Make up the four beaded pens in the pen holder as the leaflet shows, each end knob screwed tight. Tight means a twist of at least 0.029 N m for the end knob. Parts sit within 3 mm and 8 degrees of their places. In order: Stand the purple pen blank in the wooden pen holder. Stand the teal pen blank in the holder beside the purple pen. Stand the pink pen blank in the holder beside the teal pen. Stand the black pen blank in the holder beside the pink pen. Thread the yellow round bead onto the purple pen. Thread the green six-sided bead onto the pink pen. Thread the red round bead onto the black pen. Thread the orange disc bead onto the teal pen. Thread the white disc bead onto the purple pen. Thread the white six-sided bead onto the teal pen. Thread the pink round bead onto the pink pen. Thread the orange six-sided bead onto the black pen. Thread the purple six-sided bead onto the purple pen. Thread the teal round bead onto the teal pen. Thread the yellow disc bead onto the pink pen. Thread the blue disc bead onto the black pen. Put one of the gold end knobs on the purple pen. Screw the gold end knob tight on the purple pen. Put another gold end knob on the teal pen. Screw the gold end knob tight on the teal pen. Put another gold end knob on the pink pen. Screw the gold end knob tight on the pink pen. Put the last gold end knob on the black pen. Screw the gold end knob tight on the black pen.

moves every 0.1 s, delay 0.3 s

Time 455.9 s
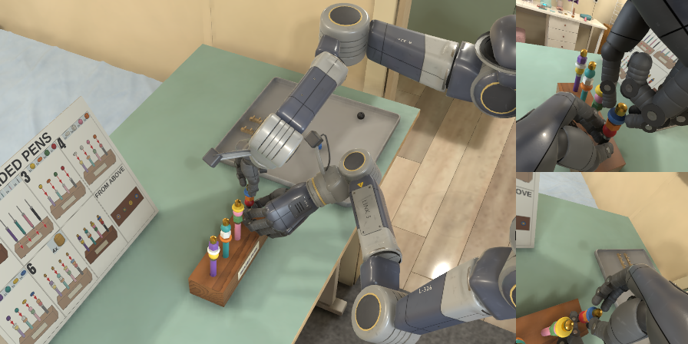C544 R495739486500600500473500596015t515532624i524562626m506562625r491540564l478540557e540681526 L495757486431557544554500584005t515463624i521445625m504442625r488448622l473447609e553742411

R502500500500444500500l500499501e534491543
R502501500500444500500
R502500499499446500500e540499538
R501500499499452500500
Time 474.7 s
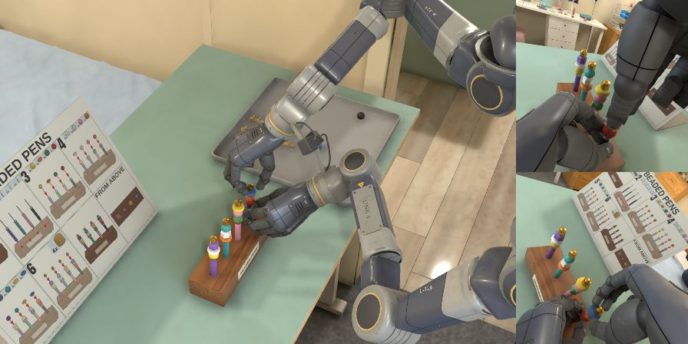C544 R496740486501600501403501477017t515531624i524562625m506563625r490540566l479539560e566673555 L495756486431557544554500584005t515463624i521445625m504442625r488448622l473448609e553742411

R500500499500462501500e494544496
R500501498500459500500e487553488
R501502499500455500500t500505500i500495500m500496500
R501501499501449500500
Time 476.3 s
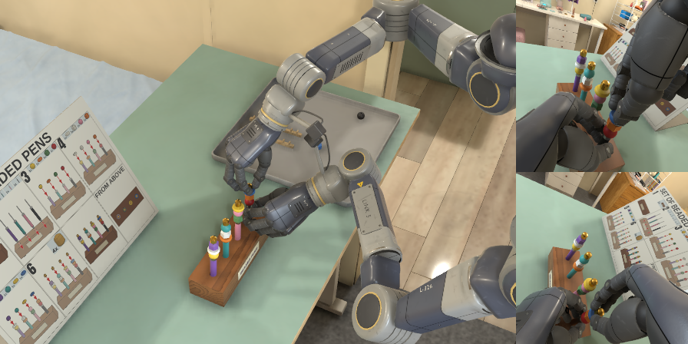C544 R496739486500600501409500459006t515536624i523554625m506560626r490540563l479539557e569689557 L495756486431557544554500584005t515463624i521445625m504442625r488448622l473448609e553741411

R500501498500555500500
R500501498501556500500e460503456
R501501498501556499500t500502500m500499500e464493454
R502501499501556499500t501500500m500501500e470476454 Le498500500
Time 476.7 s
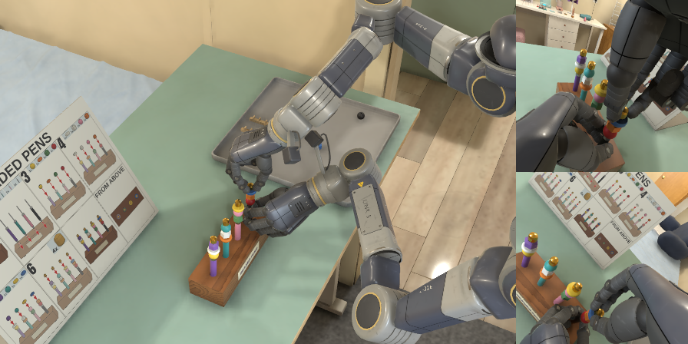C544 R496739486500600500404500527006t515536625i523554625m506561626r491541561l478540555e558687549 L495757486431558544554500584005t514464624i521445625m504442625r488448622l473448609e553742411

R501500499501531499500t501499500i500502500m500502500e485459472
R501500498500486500500t501497500i500503500m500503500e506462505
R502500500499456500500t500496500i500505500m500504500
R503501501500445499500m500502500
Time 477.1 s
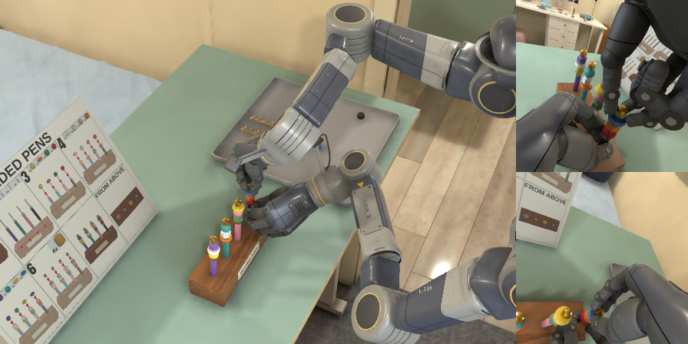C544 R496739486500600500456500590007t514535625i524554625m506561626r491541561l479540555e542683530 L495757486431558544554500584005t514464624i521445625m504442625r488448622l473448609e553742411

R502501500500443500500m500499500
R501500499499443500500i500503500r500500502l500500501e541501544
R501499498499447501500i500503500l500499502
R501499498499453501500e532501526
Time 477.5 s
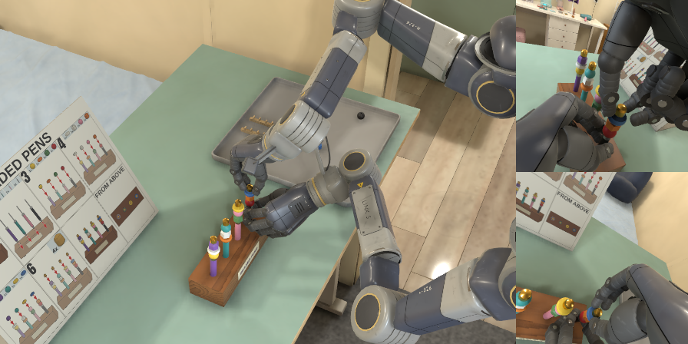C544 R496740486501600501421501561015t515532625i524559625m506565626r491541561l479540555e549673539 L495757486431557544554500584005t515463624i521445625m504443625r488448622l473448609e552742411

R501500498499457501500r500500502l500499502
R500499499499461501500
R500499499499463501500r499500502l501500502
R500499499499464501500
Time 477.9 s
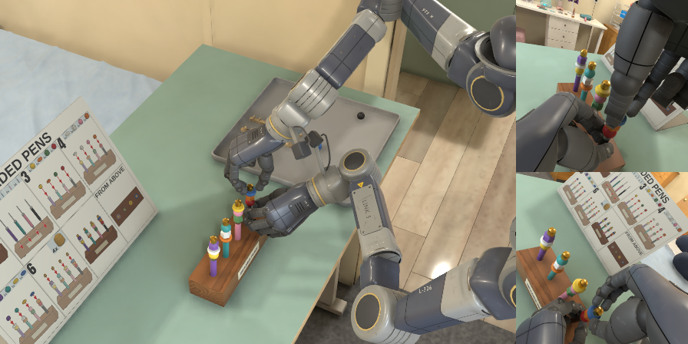C544 R496740486502600501401502489016t515531625i524562625m506563626r491541563l478539557e564673553 L495757486431558544554500584005t515463624i521445625m504443625r488448622l473448609e552742411

R500499499499464501500e502536503
R500499499499461501500r500500501l500500501e493550494
R500501499500459501500t500504499i500498500m500497499e486554485
R501502499500454500500t500507499i500496500m500494499
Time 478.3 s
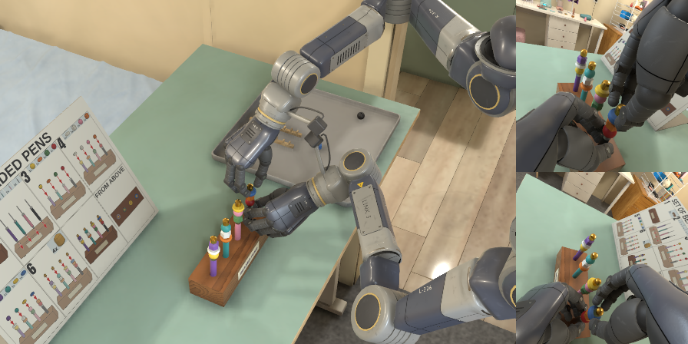C544 R496740486501600501418501442016t515531625i524562625m506563626r490541565l479539559e570680558 L495757486431557544554500584005t515464624i521445625m504443625r488448622l473448609e552742411

R501501499500451500500
R501500498500482501500i500496500m500496500
R501501498501525500500t500498500i500496500m500501500e516498513
R503501501501545500500i500495500 Lm501506497l499499500
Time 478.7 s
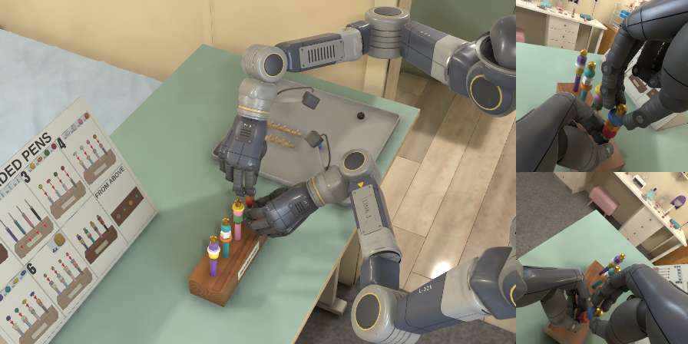C544 R496740486500600500473500404011t515534624i524561625m506560625r490541566l479539560e564699552 L495757486431557544554500584005t515463624i521445625m504443625r488448622l473448609e553742411

R503501501501546500500t501501500i500499500m501500500
R501501499500544500500t501506499i499499499m500497499r500500499l500500499e514484512
R500500498500542501500r500500497l500500497e507485507
R500500498500541501500l501500497
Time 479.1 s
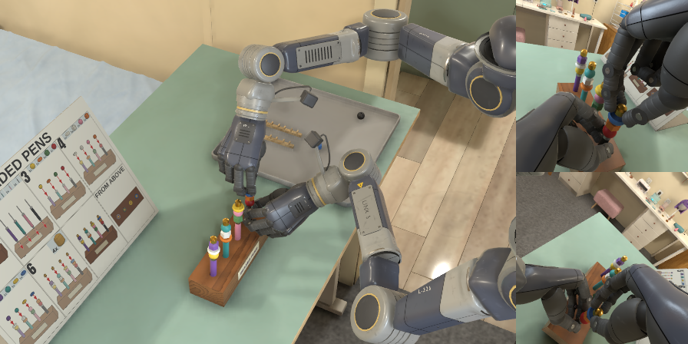C544 R495739486500600500468500405008t514535624i524557625m506558625r490541566l479539560e567699554 L495757486431558544554500584005t515464624i521445625m504443625r488448622l473448609e553742411

R501501498500542500500r500500497
R501500498500544500500m500497499r500500497l501501498
R501500498500546500500
R500501498500550500500e466496475 Lt503482494m500507498
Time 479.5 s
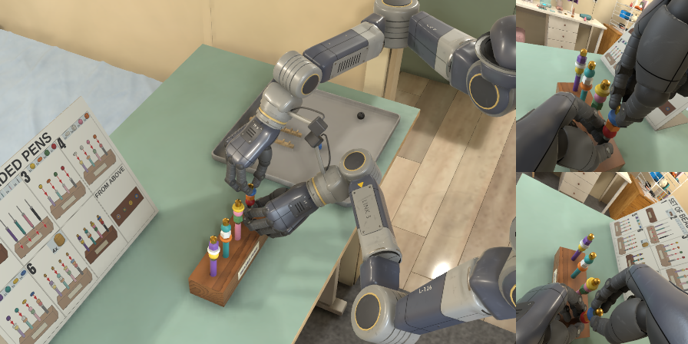C544 R496739486500600501413500450007t514536624i523556625m506559625r490541564l478539557e570693557 L495757486431557544554500584005t514463624i521445625m505442625r488448622l473447609e552742411

R500501498500554500500
R501501499501556499500e458499457
R501501499501556499500t502503499m500498499e461493454
R501501499501556499500t501501500i500499500m500501500e466477455
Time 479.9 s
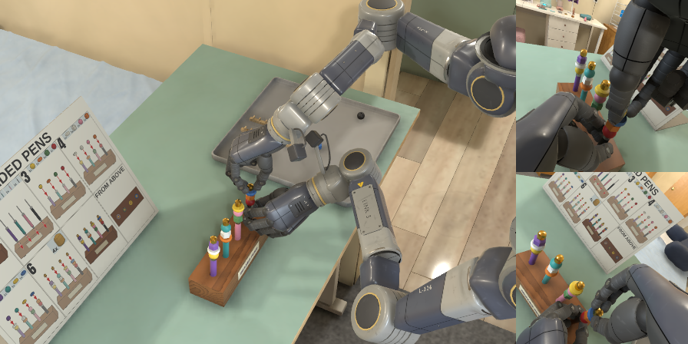C544 R496739486500600500401500517008t513535625i523556625m507560626r490541561l479540555e560691551 L495756486431558544554500584005t514463624i521445625m505442625r488448622l473447609e552742411

R502501498501548499500t500499500i500500499m500502501e475464461 Le499501501
R501499498501510499500t500498500i500502500m500504501e494458488
R501499500500469499500t500497500i500503500m500505500e514468520
R503500502500449499500t500497500i500503500m500503500
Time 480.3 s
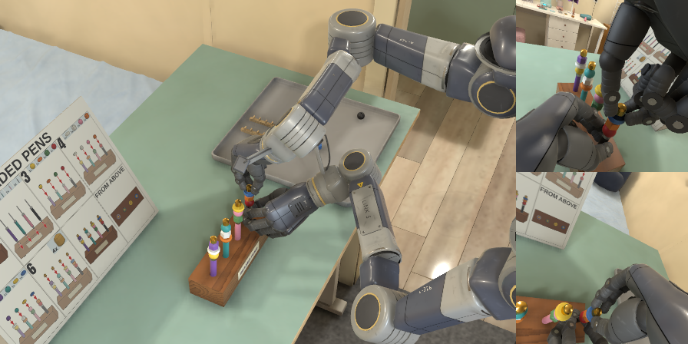C544 R495740486500600500446500584008t513535624i523557625m507559625r490541561l479540555e544687533 L495757486431558544554500584005t514463624i521444625m505441626r488448622l473447609e552742411

R503501501500444500500
R502501499500443500500t501499500i500502500r500500502l500500502
R501500498500444500500t502500500m500499500e540504540
R501499499499450500500r500499503l500499502
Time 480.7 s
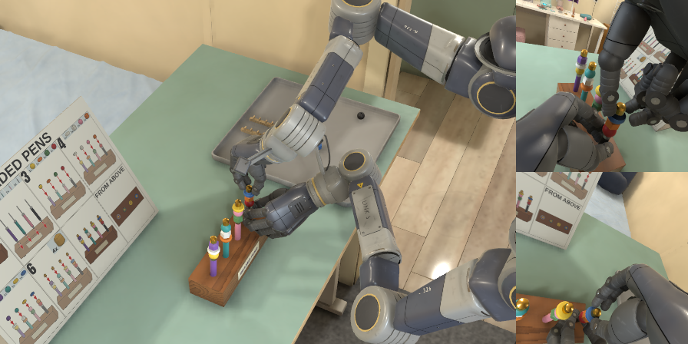C544 R496739486501600501428500569014t513532625i523559625m507564626r490541561l479540555e547675537 L495756486431557544554500584005t515463624i521444625m505442626r488448622l473447609e553742411

R501500499499456500500r500500502l500500502e528503521
R500500499499460501500r500500502
R500499499499462501500l500500501
R500499499499463501500
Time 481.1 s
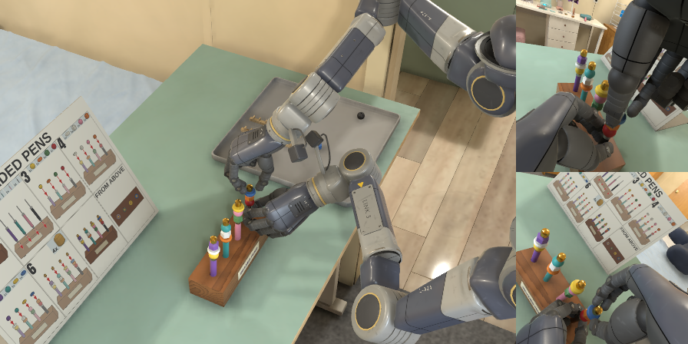C544 R496740486501600501400501496016t514531625i523561625m507563626r490540563l479540557e563676553 L495756486431558544554500584005t515463624i521444625m505442626r488448622l473447609e553742411

R500500499499467501500e503519503 Le499498500
R500500499499480501500i500501501r500500501l501500501
hold
hold
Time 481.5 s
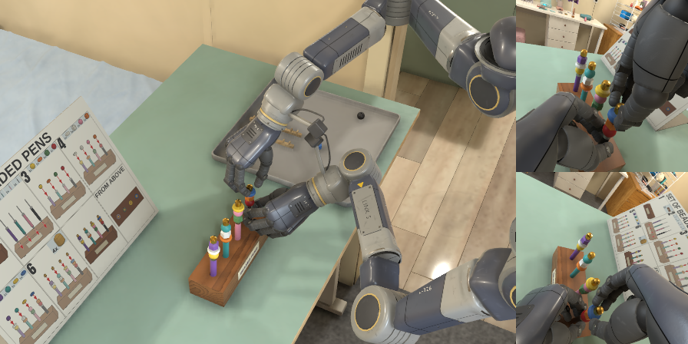C544 R496739486500600501415501447016t514531625i523561625m507563626r490540565l478540559e570681558 L495756486431558544554500584005t515463624i521444625m505442626r488448622l473447609e552742411

hold
Lt503483494m500508496
Rt501506500i500493500m500494500
R501501499500500499500
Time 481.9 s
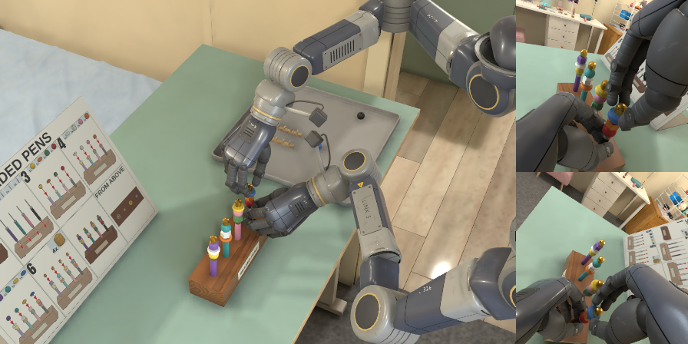C544 R496739486499600500430500428017t514531625i523562626m507563626r490540566l479539560e570684558 L495756486431558544554500584005t515463624i521444625m505442626r488448622l473447609e552742411

R500501499500504499500t500506499i500493499m500494499
R500502499500517499500t500502500i500492499m500499499
R501502499501529499500t500505498i500497499m499496498r500500499l500500499
R502501499501535500500t501506498i499498499r500500497l500500498e493480494
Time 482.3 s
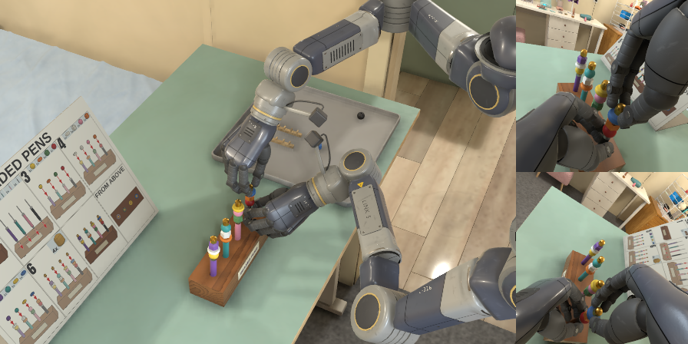C544 R496739486500600500430500429009t515535625i524558626m507560626r490540566l479539560e570684558 L495756486431558544554500584005t515463624i521445625m504442625r488448622l473447609e552742411

R501501498500537500500l500500497
R501501498500538500500i499498499m500496499r500500497
R501501499500542500500t503505499r500501497l500500498
R501501499500546500500e469496474
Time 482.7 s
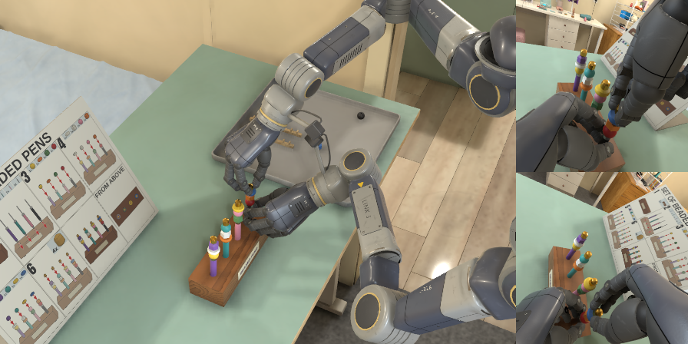C544 R496740486501600501409501458007t514535624i524555626m506559626r490540565l479539559e569677557 L495757486431558544554500584005t515463624i521445625m504442625r488448622l473447609e552742411

R500501498500548500500
R500500498500549500500e464499462
R501500498500550500500
R501501498501548499500e471507462
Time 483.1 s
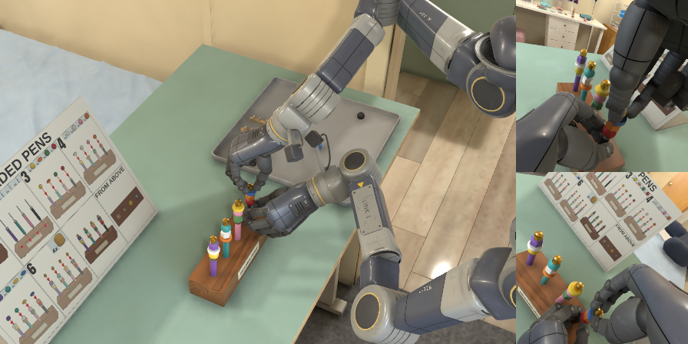C544 R496740486501600499402501519007t513535624i524555625m506560627r490541561l479539556e559675549 L495757486431558544554500584005t515463624i521445625m504442625r488448622l473447609e552742411

R502501498501532499500
R502501499500513499500
Rt501506499l500501499
hold
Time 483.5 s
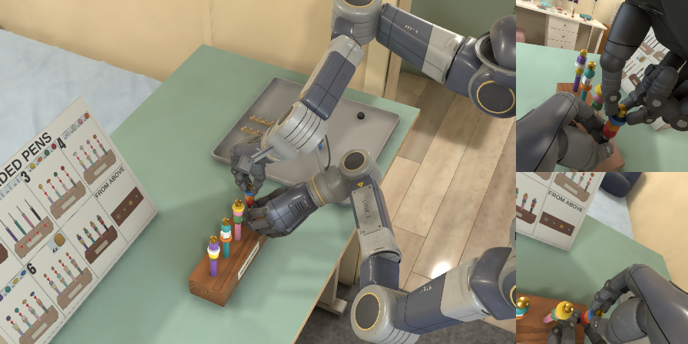C544 R495739486500600499440500580007t514535625i524554625m506560627r490541561l479539556e545677534 L495756486431557544554500584005t515463624i521445625m504442625r488448622l473447609e552742411

hold
hold
R501501498500515500500e494486486
R501501499500527500500e490479476
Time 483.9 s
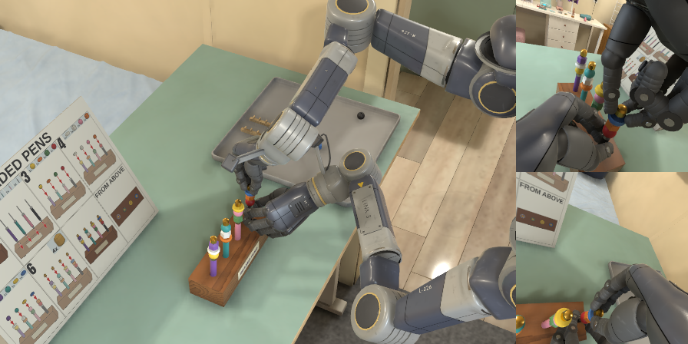C544 R495740486500600499449501586007t514535625i524554625m506560627r490541561l478540555e543678532 L495756486431557544554500584005t515463624i521445625m504442625r488448622l473447609e552742411

R501500498500520500500
hold
hold
R501501500500480500500t502504499i500499500m500496498e507491511
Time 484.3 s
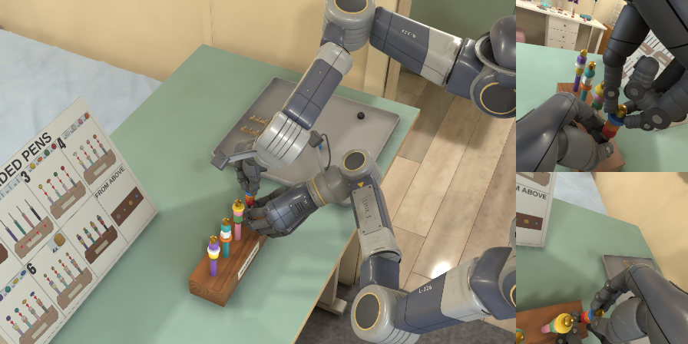C544 R495740486500600499467501595007t513535625i524554625m506561627r490541561l478540555e541673526 L495756486431558544554500584005t515463624i521445625m504442625r488448622l473447609e552742411

R501501499500460500500t501501500m500499500
R502500500500453500500t500499500i500501500m500501500e522488532
R501500500500453500500t499498500i500502500m500503501
R501501500500453500500t499497500i500504500m500504500e529493535
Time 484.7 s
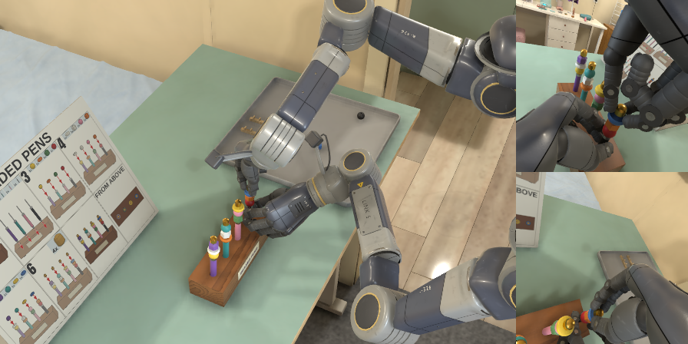C544 R495740485500600499462501593007t513535625i524555625m506560627r490541561l478540555e542671527 L495757486431558544554500584005t515463624i521445625m504442625r488448622l473447609e552742411

R501501499500453500500t499496500i500504500m500505500
R501500499500453501500t500495500i500508500m500503499r500500502l500500502e534500534
R501500499499453501500t501497499i500508499
R500499499499458501500i500505500m500499499e526503521 Lt501482493
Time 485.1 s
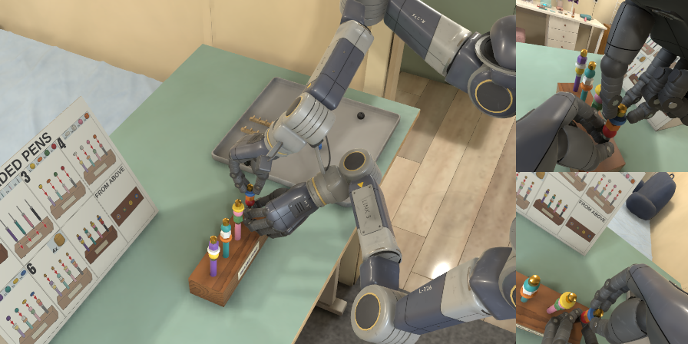C544 R495740486501600500411501546012t513533625i524557626m506562627r490541561l478540555e553667541 L495757486431558544554500584005t516463624i521445625m504442625r488448622l473447609e552742411

R499499499499464501500t502501499i500501500m500499499r500500502l500500502e518500513
R499500499499470500500e511501508
R500500499499483500500r500500502
Rl501499501
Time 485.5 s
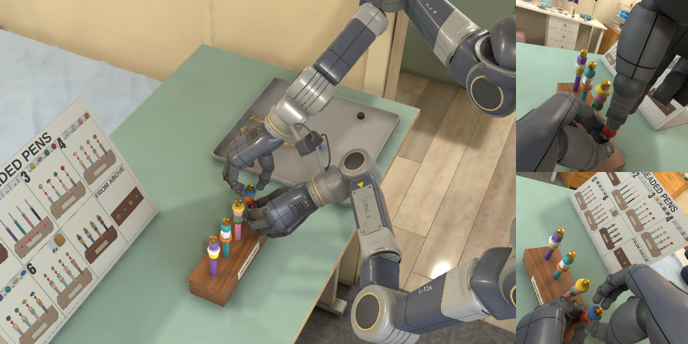C544 R496740485501600501401501486021t513529625i524564625m506565626r490541562l478540557e565668553 L495757486431558544554500584005t516463624i521445625m504442625r488448622l473447609e552742411

Rr500499501
Rr500499501
Rl500499501
hold
